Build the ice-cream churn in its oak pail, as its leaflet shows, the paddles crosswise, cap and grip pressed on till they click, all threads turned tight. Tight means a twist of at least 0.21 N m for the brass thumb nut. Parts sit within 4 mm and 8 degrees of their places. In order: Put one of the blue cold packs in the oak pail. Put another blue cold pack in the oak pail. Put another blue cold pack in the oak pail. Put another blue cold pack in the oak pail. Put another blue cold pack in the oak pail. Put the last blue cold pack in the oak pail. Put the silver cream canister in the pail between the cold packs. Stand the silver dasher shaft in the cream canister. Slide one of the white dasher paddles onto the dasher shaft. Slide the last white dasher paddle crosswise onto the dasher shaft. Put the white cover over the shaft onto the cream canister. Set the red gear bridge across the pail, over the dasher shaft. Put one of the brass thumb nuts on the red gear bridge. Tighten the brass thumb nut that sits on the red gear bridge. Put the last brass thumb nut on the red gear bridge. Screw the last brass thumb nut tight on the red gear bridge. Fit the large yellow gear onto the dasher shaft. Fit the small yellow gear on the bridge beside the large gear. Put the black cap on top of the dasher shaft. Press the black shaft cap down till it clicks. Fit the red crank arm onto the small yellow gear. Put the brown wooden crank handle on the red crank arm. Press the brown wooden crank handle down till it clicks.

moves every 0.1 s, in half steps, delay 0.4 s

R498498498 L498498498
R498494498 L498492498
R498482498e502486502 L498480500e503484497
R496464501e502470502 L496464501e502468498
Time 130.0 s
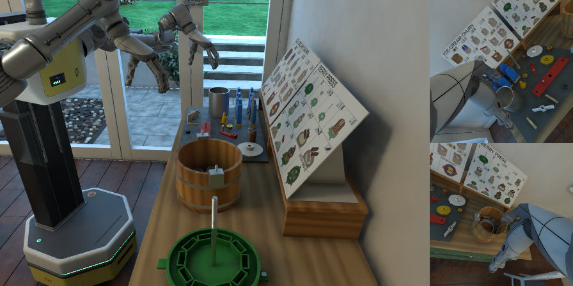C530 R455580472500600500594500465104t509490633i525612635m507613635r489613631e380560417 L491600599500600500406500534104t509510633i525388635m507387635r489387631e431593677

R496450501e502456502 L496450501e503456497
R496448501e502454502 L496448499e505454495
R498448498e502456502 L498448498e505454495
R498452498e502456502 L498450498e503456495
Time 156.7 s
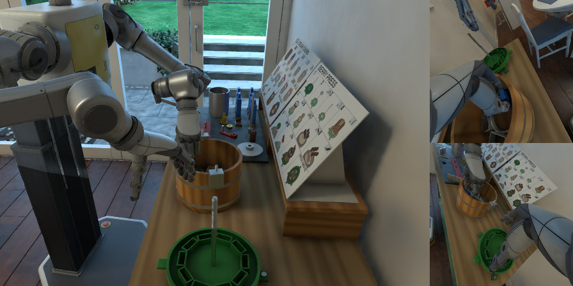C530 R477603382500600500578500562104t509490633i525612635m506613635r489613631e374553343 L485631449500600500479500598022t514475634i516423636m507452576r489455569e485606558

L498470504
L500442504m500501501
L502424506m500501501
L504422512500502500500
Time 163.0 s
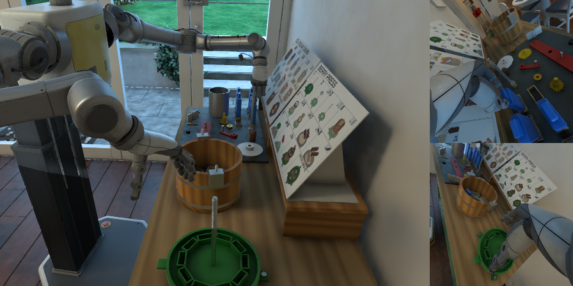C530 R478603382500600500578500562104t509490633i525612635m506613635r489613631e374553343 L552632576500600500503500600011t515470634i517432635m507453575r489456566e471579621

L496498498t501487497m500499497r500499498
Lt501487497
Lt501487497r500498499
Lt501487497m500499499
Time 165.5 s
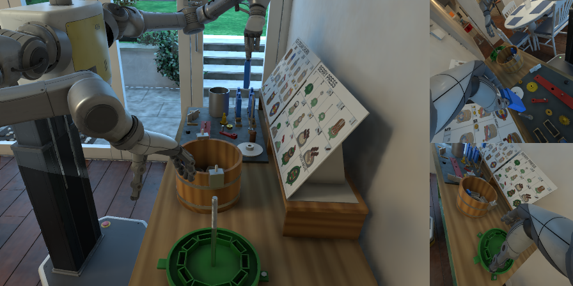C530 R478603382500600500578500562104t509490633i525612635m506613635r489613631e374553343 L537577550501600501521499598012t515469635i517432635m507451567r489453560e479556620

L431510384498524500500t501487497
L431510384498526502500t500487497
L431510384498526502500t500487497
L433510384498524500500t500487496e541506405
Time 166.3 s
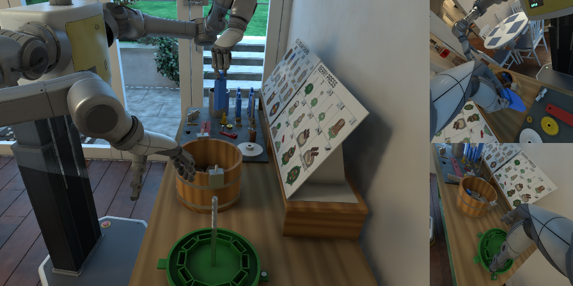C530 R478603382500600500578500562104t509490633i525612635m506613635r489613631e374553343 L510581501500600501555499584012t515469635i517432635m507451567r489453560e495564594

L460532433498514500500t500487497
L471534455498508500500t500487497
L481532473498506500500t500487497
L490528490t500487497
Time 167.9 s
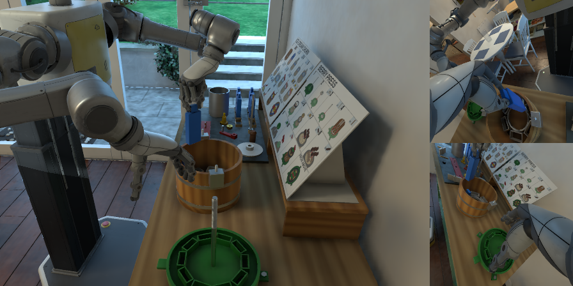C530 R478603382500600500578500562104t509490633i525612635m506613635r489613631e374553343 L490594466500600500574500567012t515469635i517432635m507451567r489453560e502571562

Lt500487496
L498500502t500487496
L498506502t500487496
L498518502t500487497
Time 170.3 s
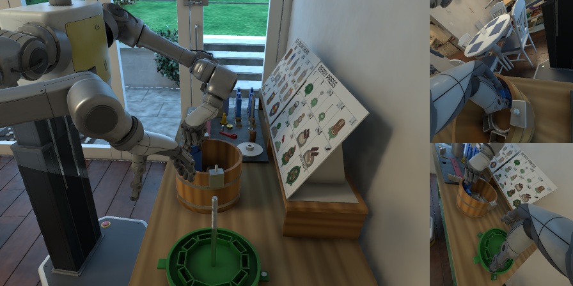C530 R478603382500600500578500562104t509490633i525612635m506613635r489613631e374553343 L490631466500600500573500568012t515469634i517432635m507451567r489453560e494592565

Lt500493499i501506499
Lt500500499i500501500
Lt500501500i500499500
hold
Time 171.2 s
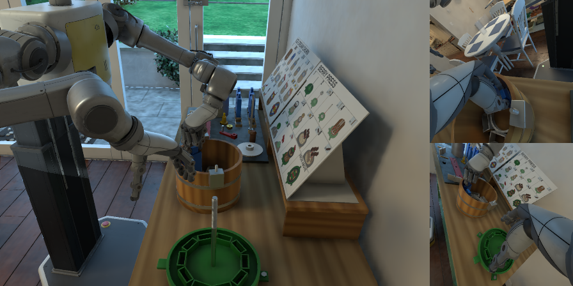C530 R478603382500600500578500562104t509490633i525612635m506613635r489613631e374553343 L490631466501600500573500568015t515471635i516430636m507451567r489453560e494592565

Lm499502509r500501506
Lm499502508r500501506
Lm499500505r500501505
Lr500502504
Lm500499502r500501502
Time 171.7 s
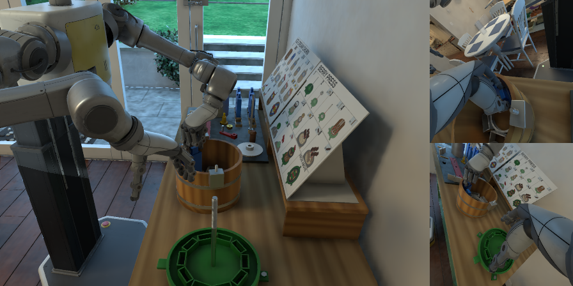C530 R478603382500600500578500562104t509490633i525612635m506613635r489613631e374553343 L490631466501600500573500568020t514475635i516425636m507452570r489455564e494592565

hold
Lm500500501
L498484502m500500501
L498458502
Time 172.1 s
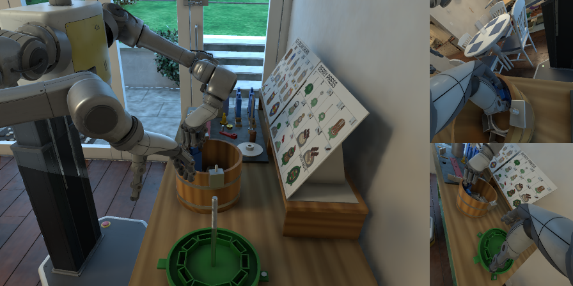C530 R478603382500600500578500562104t509490633i525612635m506613635r489613631e374553343 L490631466501600500573500568020t514475634i517424636m506453579r489456570e494592565

L500434504t500502500i500498500
L500422506
L505432520500496500500t500502500
L511456542500492500500
L524478573500488502500
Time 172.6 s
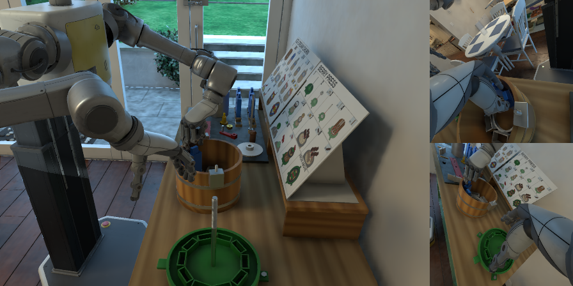C530 R478603382500600500578500562104t509490633i525612635m506613635r489613631e374553343 L490625466501600500573499568020t514475634i517424636m507453580r489457571e495590565

L533490601500484502500
L539496617500480500500
L542498625500478500500
L542498627502476502500
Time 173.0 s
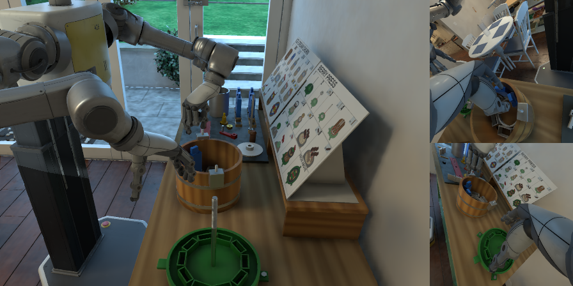C530 R477603382500600500578500562104t509490633i525612635m506613635r489613631e374553343 L492614472501600500571499571023t514476634i517422636m507453580r489457571e497583569

L542496629502476502500
L544498629502478500500
L544498629502478500500
L544498631502478500500
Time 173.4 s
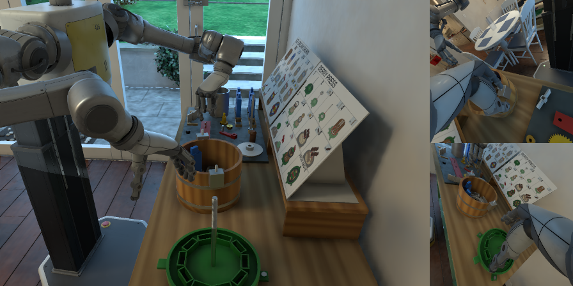C530 R478603382500600500578500562104t509490633i525612635m506613635r489613631e374553343 L501613496501600499560500580023t514476634i517422636m507453580r489457571e491582591

L544498631500476500500
L544498629500476500500
L544496627502478500500
L544496627502478500500
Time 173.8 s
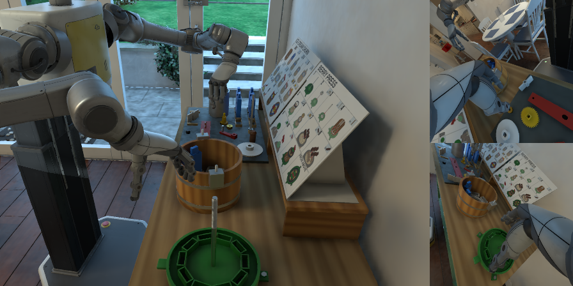C530 R478603382500600500578500562104t509490633i525612635m506613635r489613631e374553343 L510612523500600500545500589023t514476634i517422636m507453580r489457571e479577613

L544498629502476500500e457466541
L542498629502476500500e461468535
L542496627500478500500e471472525
L542498621500478500500
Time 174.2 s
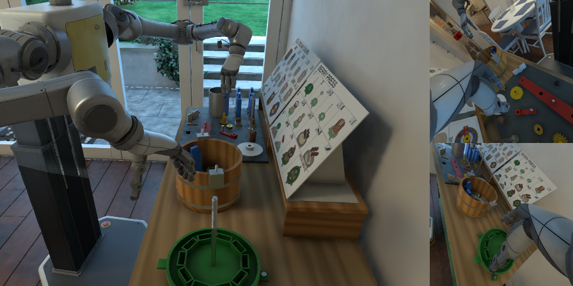C530 R477603382500600500578500562104t509490633i525612635m506613635r489613631e374553343 L520612550500600500530500595023t514476634i517422636m507453580r489457571e467571628

L539498613502480500500
L529510591502484500500
L520526563502488500500
L511540534
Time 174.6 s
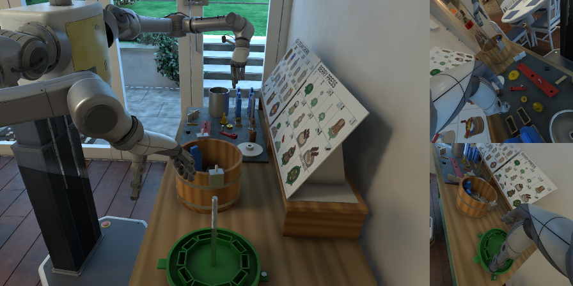C530 R477603382500600500578500562104t509490633i525612635m506613635r489613631e374554343 L529611576500600499513501599023t514477634i517422636m507453580r489457571e458565636

L504546514
L500536502502500498500
L498518500
hold
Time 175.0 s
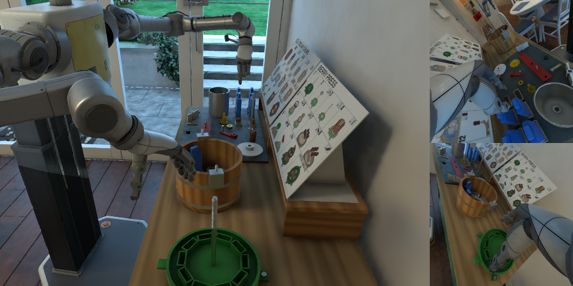C530 R478603382500600500578500562104t509490633i525612635m506613635r489613631e374553343 L535614593500600499503501600023t514477634i517422636m507453580r489457571e455564638

hold
hold
hold
L498498498
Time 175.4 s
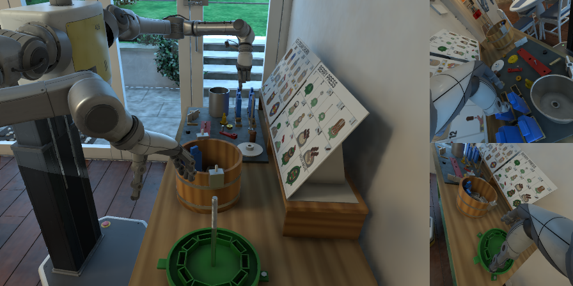C530 R478603382500600500578500562104t509490633i525612635m506613635r489613631e374553343 L536622595500600500502500600023t514477634i517422636m507453580r489457571e455567637

L498498496
hold
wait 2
L498518500
L496536500
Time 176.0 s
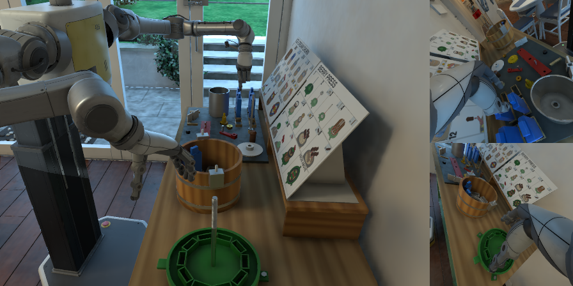C530 R478603382500600500578500562104t509490633i525612635m506613635r489613631e374553343 L536621594500600500502500600023t514477634i517422636m507453580r489457571e455567637

L496540500500502500500
L498532500
L498526500
L498520500
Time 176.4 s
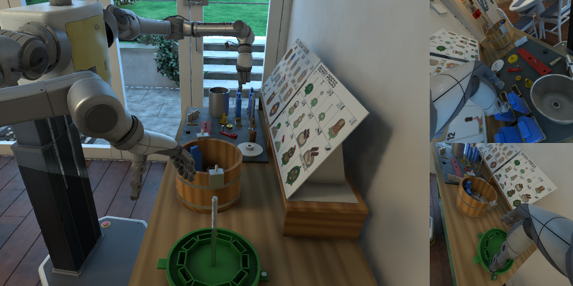C530 R477603382500600500578500562104t509490633i525612635m506613635r489613631e374553343 L536624594500600500502500600023t514477634i517422636m507453580r489457571e455568637

L498510500
hold
hold
Lt501497500i500504500
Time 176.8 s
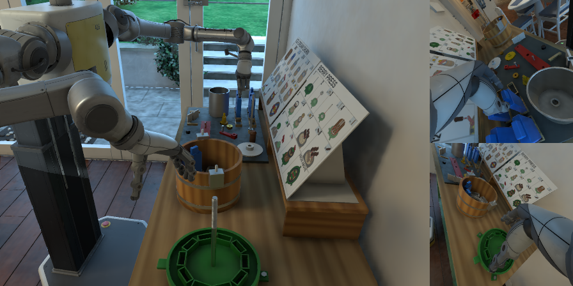C530 R478603382500600500578500562104t509490633i525612635m506613635r489613631e374553343 L536631594500600500503500600023t514477634i517422636m507453580r489457571e455572636

Lt501494500i499507500
Lt501494500
Lt501495500i500507499
Lt501495500i501508500
Li501507500
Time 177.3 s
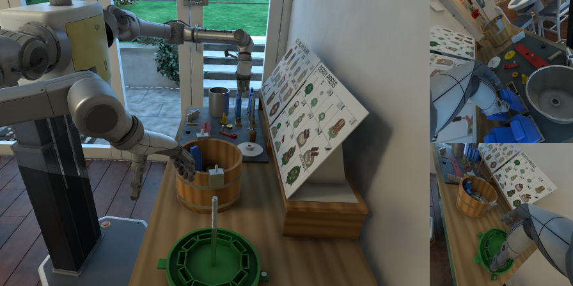C530 R478603382500600500578500562104t509490633i525612635m506613635r489613631e374553343 L536632594500600500503500600021t514475634i517423636m507453580r489457571e456573635

Lt500498499i500502499
L498500500t501493498i501505498m500500499r500500499
Lt501489497i501509497m500500496r500500497
Lt501488497i501511497
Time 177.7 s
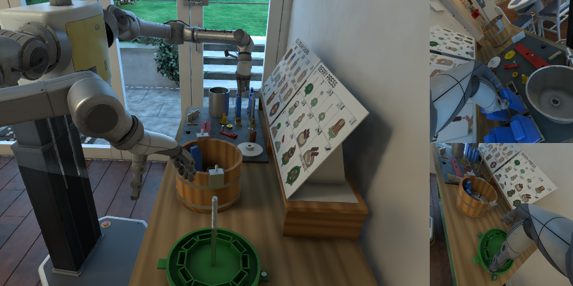C530 R478603382500600500578500562104t509490633i525612635m506613635r489613631e374553343 L536632594500600500503500600012t515470635i517431636m507453580r489457571e455573636

Lt501487497i501512497r500500497
Lt501487497m500500497r500500497
Lt501487497m500500497r500500497
Lt501488497m500500497r500500497
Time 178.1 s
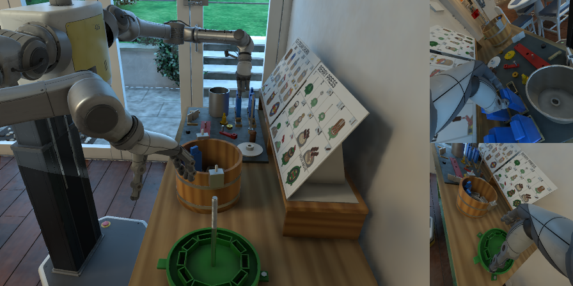C530 R478603382500600500578500562104t509490633i525612635m506613635r489613631e374553343 L536632594500600500503500600011t515469634i517432636m507453578r489457569e456573635

Lt501488497m500500497r500499497
L498496500
L496488498t501488497m500500497r500499497
L496478494500498500500t501487497m500500497
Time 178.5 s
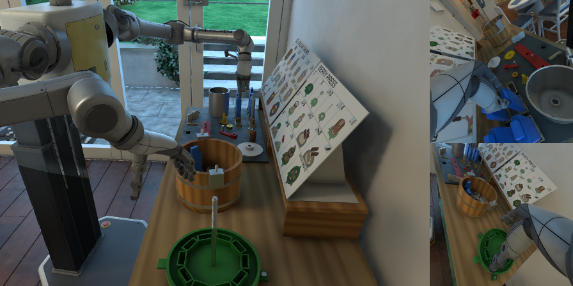C530 R478603382500600500578500562104t509490633i525612635m506613635r489613631e374553343 L536632594500600500503500600011t515469634i516432636m507453574r489456566e456573635

L493468480500494500500t501487497m500500497r500499498e500480506
L489460462500492500500t501488497m500499498
L484450439500486500500t501488497i502512496m500499498r500498499
L478446419498482500500t501488497
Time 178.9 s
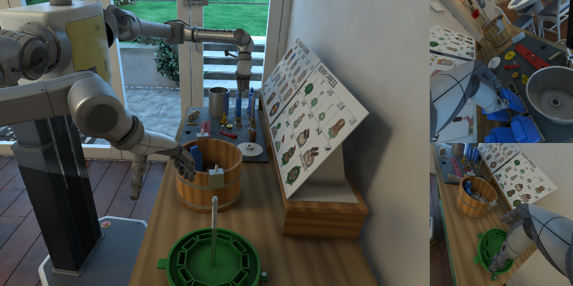C530 R478603382500600500578500562104t509490633i525612635m506613635r489613631e374553343 L536631594500600500503500600011t515469634i516432636m507453571r489455562e455572636

L473448401498478500500t501488497
L469452385498474500500t501488497
L468452375498470500500t501488497
L468454373498470498500t501488497
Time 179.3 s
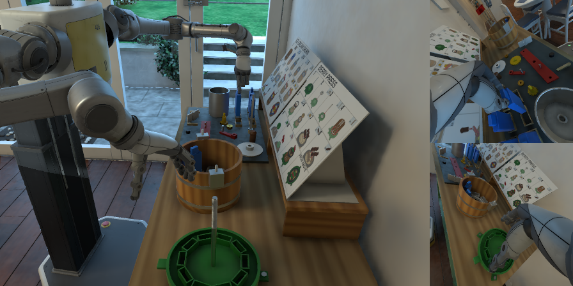C530 R478603382500600500578500562104t509490633i525612635m506613635r489613631e374553343 L533622584500600501495499600011t515469634i516432636m507452568r489454560e454568638

L468454373498470498500t501488497
L466454373498472500500t501488497
L468454375498472500500t501488497
L468454375498470500500t501488497
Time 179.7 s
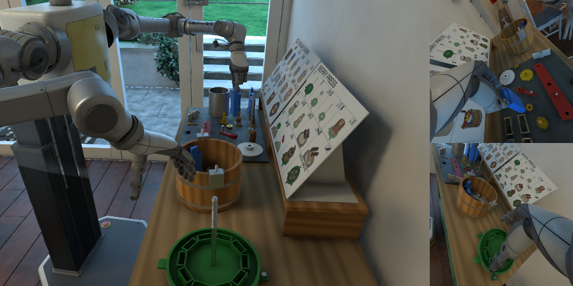C530 R477603382500600500578500562104t509490633i525612635m506613635r489613631e374553343 L528613560499600501476499597011t515469634i516432636m507452568r489453560e454565638

L468454373498470500500t501488497
L466454373498470500500t501488497
L466454375498470500500t501488497
L466454375498470498500t501488497
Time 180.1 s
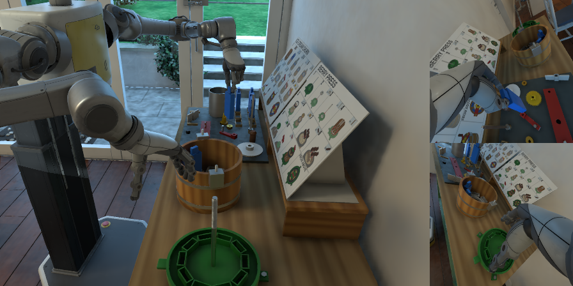C530 R478603382500600500578500562104t509490633i525612635m506613635r489613631e374553343 L521604534500600501456499590011t515469634i516432636m507452568r489453560e464568632

L468454375500470498500t501488497
L468454375500470500500t501488497
L468454375498470500500t501488497
L466454377498472500500t501488497
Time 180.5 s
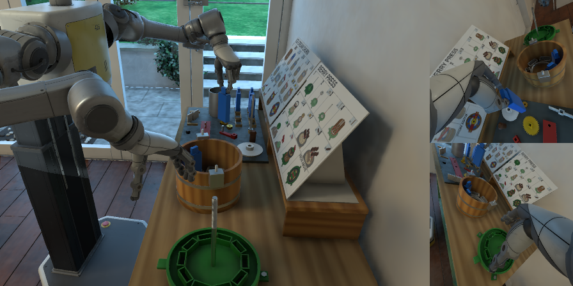C530 R478603382500600500578500562104t509490633i525612635m506613635r489613631e374553343 L515594507500600500438500578011t515469634i516432636m507452568r489453560e481573613

L464454377500472500500t501488497e544434349
L466454377500472500500t501488497e534384363
Re504502500 L467458381500472498500t501488497e520364375
L469468387498472500500t501488497e502374380
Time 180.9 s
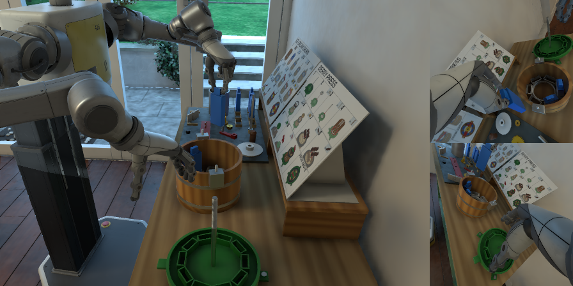C530 R478603382500600500578500562104t509490633i525612635m506613635r489613631e374553343 L509585481500600500422500563011t515469634i516432636m507452568r489453560e498570583

L473492401498474500500t501488497e489422388
L478514417498480500500t501488497
L484540437498486500500t501488497
L489556458496488500500t501488497
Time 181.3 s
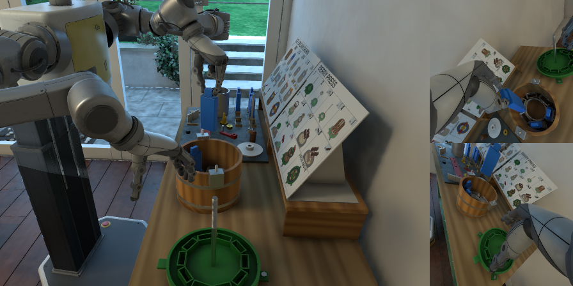C530 R478603382500600500578500562104t509490633i525612635m506613635r489613631e374553343 L502577455500600501411500546011t515469634i516432636m507452568r489453560e505550553

L493564478t501488497
L494560492498498500500t501488497
L496544500t501488497
L496528502t501488497
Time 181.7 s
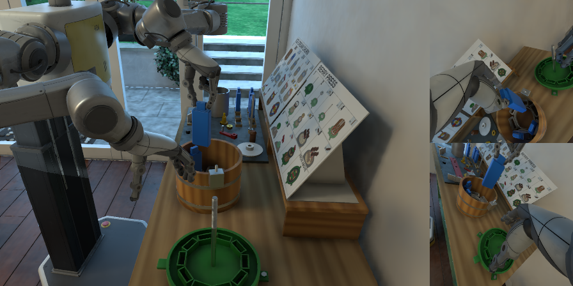C530 R477603382500600500578500562104t509490633i525612635m506613635r489613631e374553343 L498582438500600501406500533011t515469634i516432636m507452568r489453560e503541532

L498512502t501488497
Lt501488497
Lt501488497
L498498504t501488497
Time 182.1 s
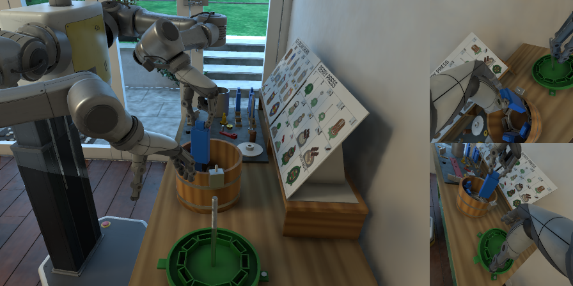C530 R478603382500600500578500562104t509490633i525612635m506613635r489613631e374553343 L497593435500600500405500531011t515469634i516432636m507452568r489453560e502549528

Lt501488497
Lt501488497
Lt501488497
L498496506t501488497
Lt501488497
L498498504t501488497
